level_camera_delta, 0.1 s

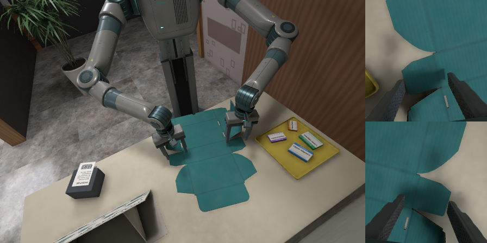R -131 738 463, 7 100 2, -95 7 -30, 79. L 156 739 522, -8 100 -1, -99 -8 -9, 79. Base. Camera 790, -10 74 66, 99 14 0

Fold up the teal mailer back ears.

R479523494500500500467 L520523503500500499467
